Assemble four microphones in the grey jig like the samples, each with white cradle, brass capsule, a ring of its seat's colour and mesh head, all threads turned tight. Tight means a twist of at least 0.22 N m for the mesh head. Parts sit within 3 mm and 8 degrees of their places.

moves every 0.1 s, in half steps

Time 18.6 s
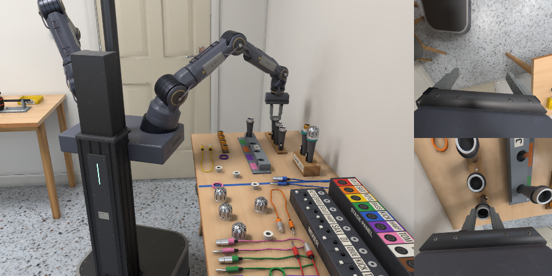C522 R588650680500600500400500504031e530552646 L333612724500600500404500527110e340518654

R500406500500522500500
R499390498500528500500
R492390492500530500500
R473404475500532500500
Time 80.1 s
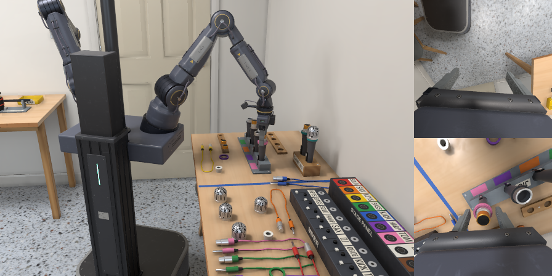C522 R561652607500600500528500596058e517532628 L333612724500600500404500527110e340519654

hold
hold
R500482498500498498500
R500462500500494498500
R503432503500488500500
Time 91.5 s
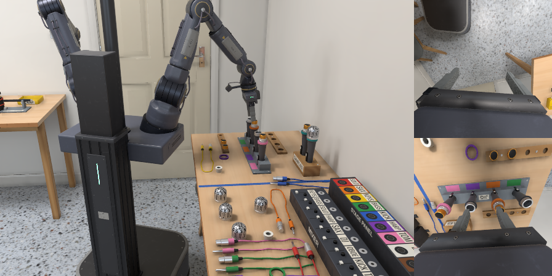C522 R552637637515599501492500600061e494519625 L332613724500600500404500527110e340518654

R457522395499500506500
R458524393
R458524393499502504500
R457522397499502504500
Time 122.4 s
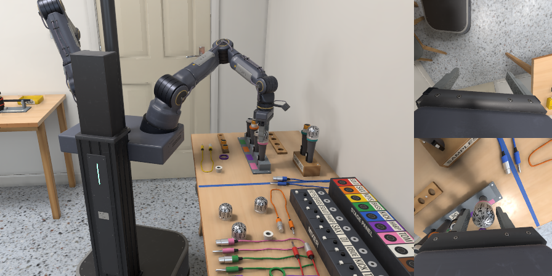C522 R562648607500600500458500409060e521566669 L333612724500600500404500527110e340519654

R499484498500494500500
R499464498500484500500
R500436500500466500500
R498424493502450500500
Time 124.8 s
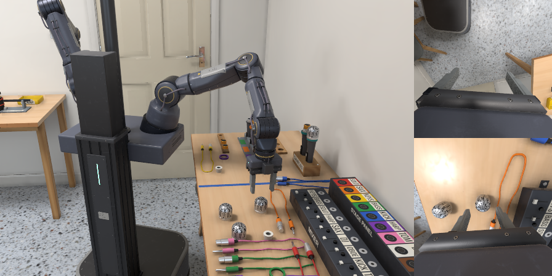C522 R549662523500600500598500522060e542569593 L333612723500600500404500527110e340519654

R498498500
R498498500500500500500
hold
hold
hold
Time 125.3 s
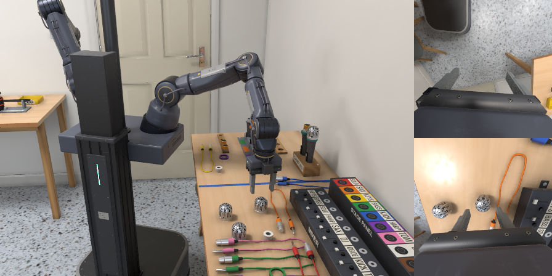C522 R549662523500600500598500522060e542569593 L333612723500600500404500527110e340519654

hold
R500498502
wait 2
R498498500
hold
R498500500
R498514500
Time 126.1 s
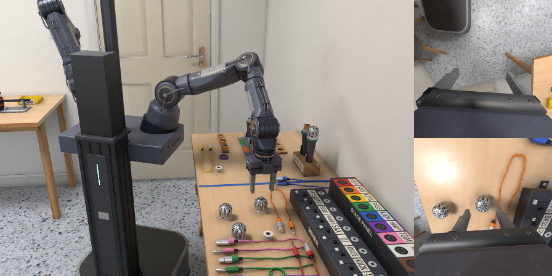C522 R549662524500600500598500522060e542569593 L333612723500600500404500527110e340519654

R498532500
R499558498
R500574500
R498566500
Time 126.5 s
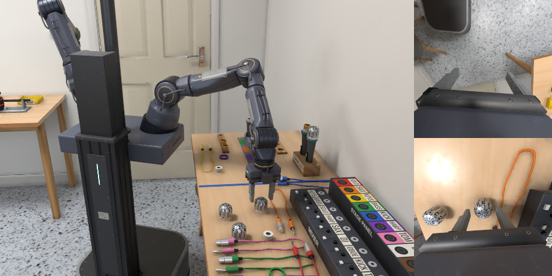C522 R549673523499600500598500522060e543575591 L333612723500600500404500527110e340519654

R498544500
R500520500
hold
hold
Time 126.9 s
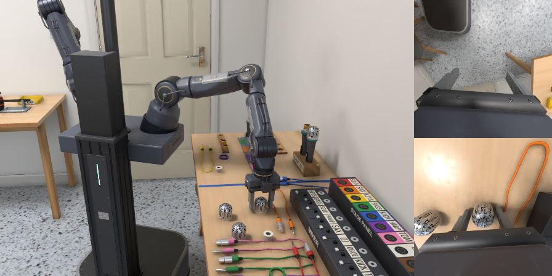C522 R549679523500600500598500522060e544579589 L333612723500600500404500527110e340519654

R498496500498500500473
hold
hold
hold
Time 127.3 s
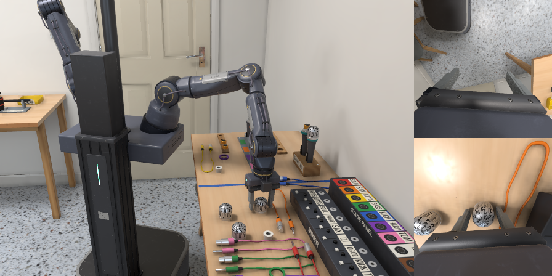C522 R549679523500600499598500522059e544578590 L333612723500600500404500527110e340519654

hold
hold
hold
hold
R500482500500492500500
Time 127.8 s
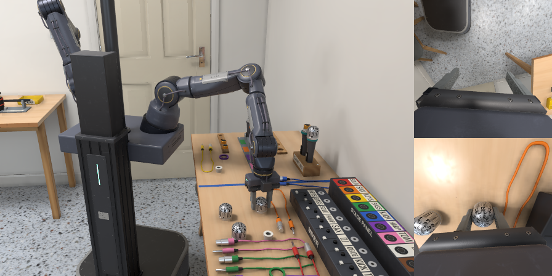C522 R549679523500600499598500522045e544578590 L333612723500600500404500527110e340519654

R500460500500478500500
R500428500500452500500e489450512
R498402501502430500500e482434514
R499390512502418500500e474420521
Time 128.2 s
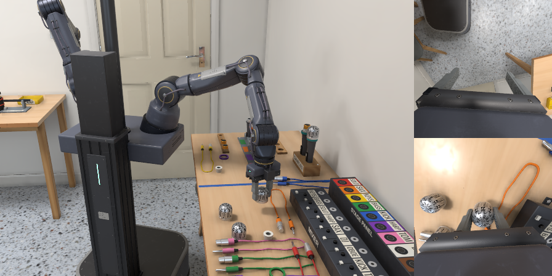C522 R549665524500600500586500551045e541569592 L333612723500600500404500527110e340519654

R501390523500412500500e470414530
R502404550500410500500
R504418575502410500500
R505444598501410502500
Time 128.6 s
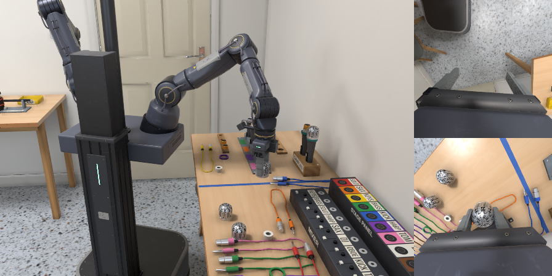C522 R550645533500600500539500592045e534550600 L333612723500600500404500527110e340518654

R507462609500410502500
R508476613500412500500
R509478615502410500500
R508480613502412500500
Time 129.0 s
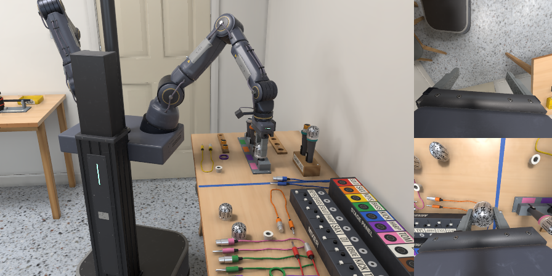C522 R551639556500600500474500597045e521534611 L333612723500600500404500527110e340518654

R508480613500412500500
R507480615500410500500
R508480613500412500500
R508480613502412500500
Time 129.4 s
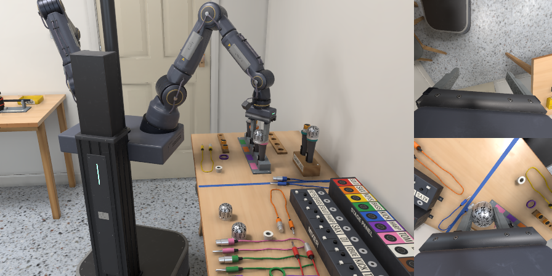C522 R553635580500600499421501561045e506523613 L333612723500600500404500527110e340518654

R508480613502412500500
R508480613501412502500
R508478613500412500500
R508478611500412500500
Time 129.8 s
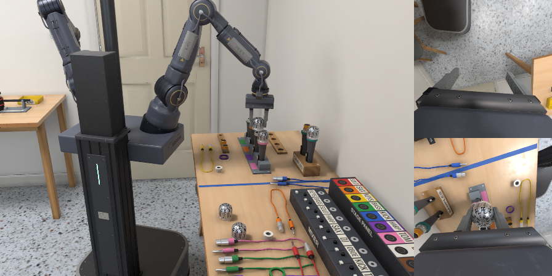C522 R555631604500600500400500501045e498519610 L333612723500600500404500527110e340518654

R508480611500412500500
R508480611502414500500
R509480615502412500500
R507482615502410500500
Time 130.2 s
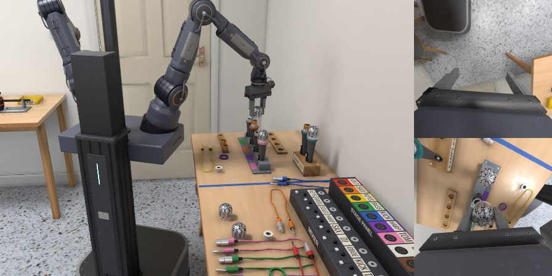C522 R557627628500600500419500441045e498519612 L333612724500600500404500527110e340518654

R506490611500412500500
R506512602502414500500
R506538586502420500500
R504548550502440500500
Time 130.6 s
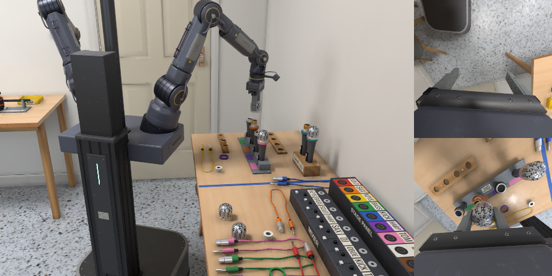C522 R558629650499600499469499405045e504522620 L332613724500600500404500527110e340518654

R502542519500462500500e521516532
R500522502502484499500
R499506498
R499498496500500500500
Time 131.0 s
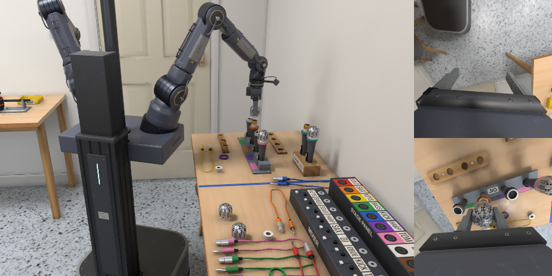C522 R558635652500600500486500401045e507524624 L333612724500600500404500527110e340519654

R499498498
hold
hold
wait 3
R499498496
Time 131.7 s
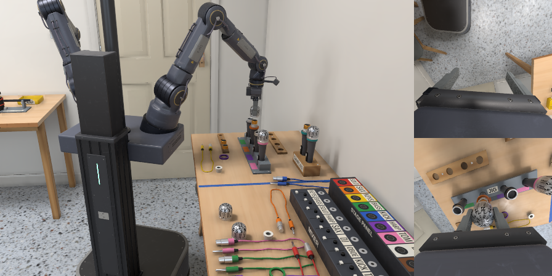C522 R558635652500600500486499401045e507525625 L333613724500600500404500527110e340519654

hold
hold
R500500498
hold
R500500498500498498500
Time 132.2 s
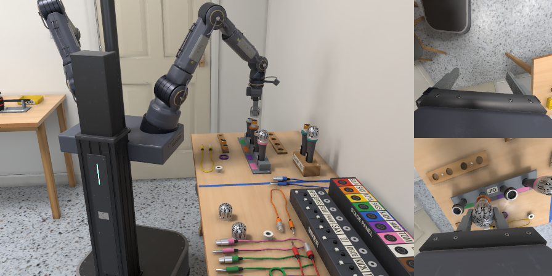C522 R558635652500600500486500401045e507525625 L333613724500600500404500527110e340519654

R499508498500488498500
R499520498500474500500
R499532496500460500500
R500538498502452500500
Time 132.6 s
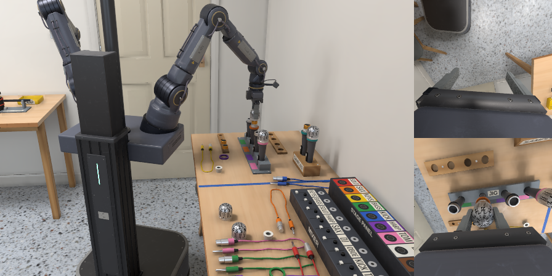C522 R558640652500600500507500400045e509526625 L333613724500600500404500527110e340519654

R499538498502454500500
R499532498500462500500
R499524498500478500500
R499518498e515510497
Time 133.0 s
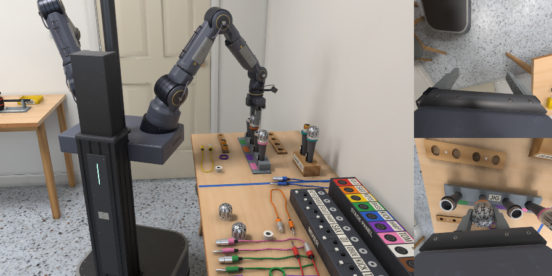C522 R558647652500600500530500405045e513529627 L333613724500600500404500527110e340519654

hold
R500502498
hold
hold
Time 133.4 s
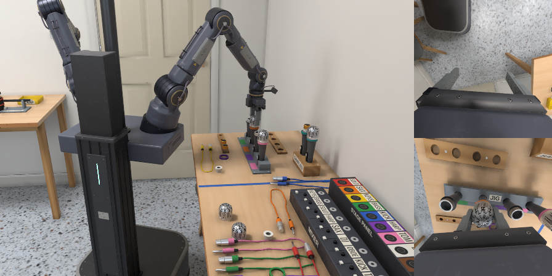C522 R558647652499600500530500405045e514529626 L332613724500600500404500527110e340519654

R499502498500536498500
R499502498500574498500
R500502498500602500500
R500502498500610500500
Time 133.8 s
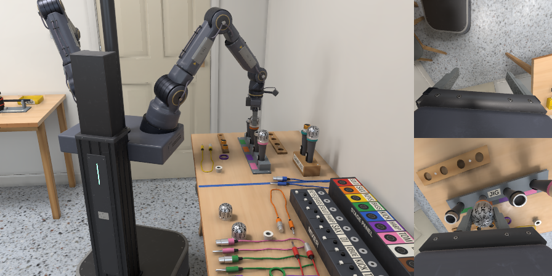C522 R558647652500600500478500403045e513529628 L332613724500600500404500527110e340519654

R500502498498616500500
R500502498498620500500
R500502498500620500500
R500502498500616500500e488502534
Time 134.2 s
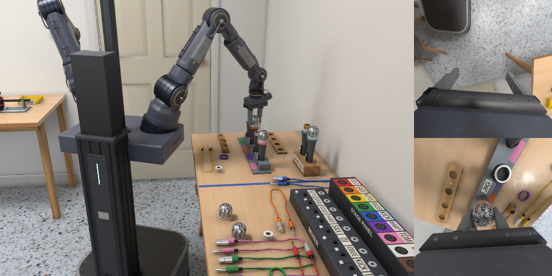C522 R558647652500600500413500452045e511529633 L332613724500600500404500527110e340519654

R500502498500618500500
R500502498498618500500
R500502498499618498500
R500502498500618498500
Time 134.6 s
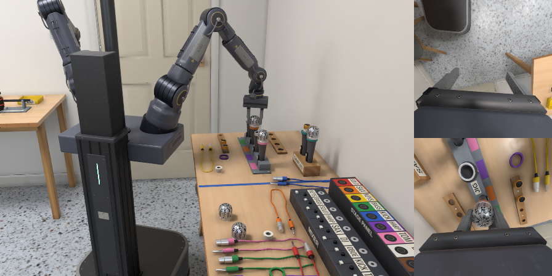C522 R558647652500600500405500532045e509530640 L332613724500600500404500527110e340519654

R500502498500618498500e485508544
R500502498500618500500
R500502498498620500500
R500502498498620500500
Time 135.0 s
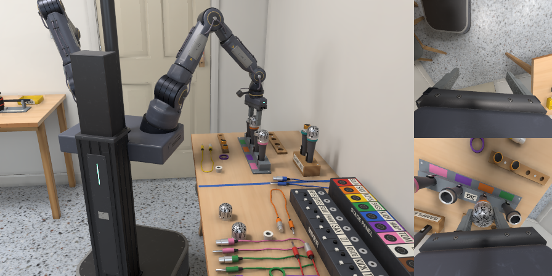C522 R558647652500600500460500592045e506531648 L332613724500600500404500527110e340519654

R501502496500616500500
R501502496500618500500e483520552
R500502498498620500500
R500502498498620500500
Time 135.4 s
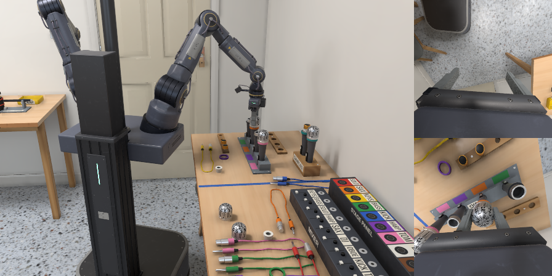C522 R558647652500600500541500591045e502535657 L332613724500600500404500527110e340518654

R500502498498620500500
R501502496498618500500
R500502498498618500500e483538553
R500502498498616500500
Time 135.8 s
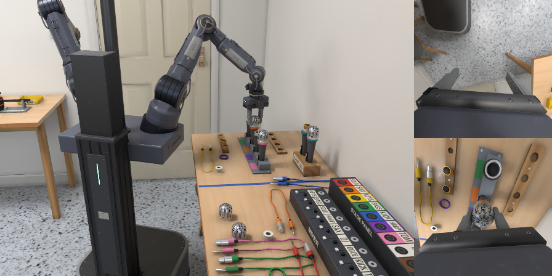C522 R558647652500600500595500531045e499540667 L332613724500600500404500527110e340518654

R500502498498618500500
R501502496500618500500
R499502496500616500500e487544544
R499502498498618500500
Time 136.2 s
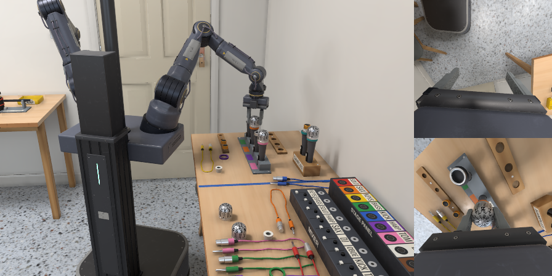C522 R558647652500600501587501450045e497548675 L332612724500600500404500527110e340518654

R500502498498620500500
R500502498498616500500
R500502498498610500500
R500502498498592500500e491538527
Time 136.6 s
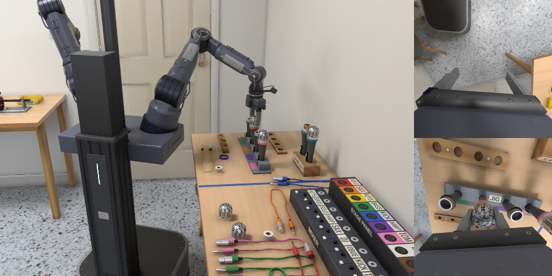C522 R558647652500600501526501403045e495555681 L332613724500600500404500527110e340518654

R500502498498558500500
hold
hold
hold
R500502498500502500510
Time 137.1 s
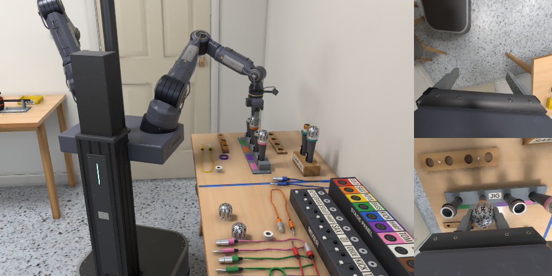C522 R558647652500600500510500400045e494558683 L332613724500600500404500527110e340518654

hold
hold
hold
hold
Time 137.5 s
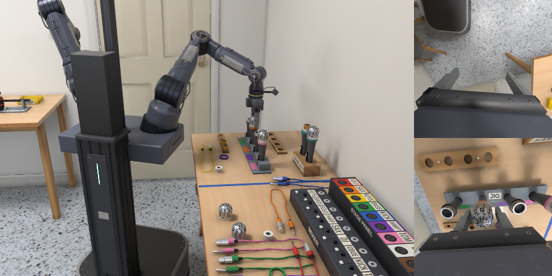C522 R558648652500600500509500400055e494558683 L332613724500600500404500527110e340519654

hold
R500498500500488500500
R498498500500466500500
R499500498500438500500
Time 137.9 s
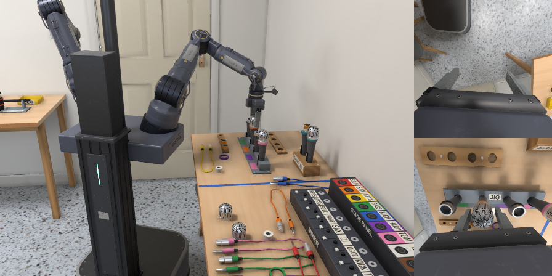C522 R558648652500600500525500403055e494557683 L332612724500600500404500527110e340518654

R499500498500410498500
R500498498500392498500e506468477
R500498500500386500500
R500498500500386500500
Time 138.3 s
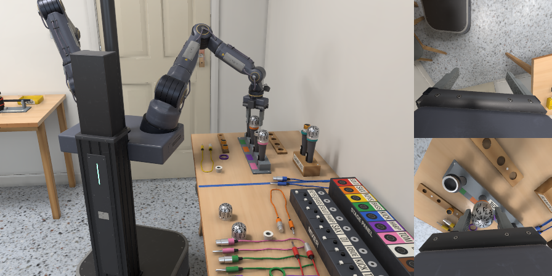C522 R558648652500600500585500448055e496551678 L332613724500600500404500527110e340518654

R500498498500386500500
R500498498500388500500e510468465
R500500498500386500500
R499500498500386500500
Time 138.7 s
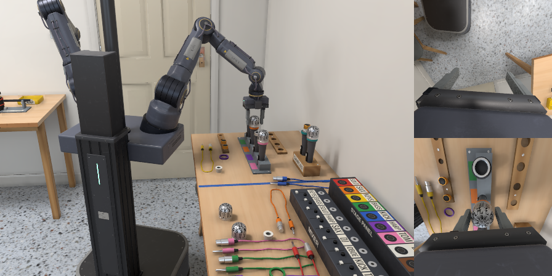C522 R559648652500600500596500526055e498543670 L332613724500600500404500527110e340519654

R499498498500386500500e514470458
R499498498500386500500
R500498500500386500500
R500498498500388500500
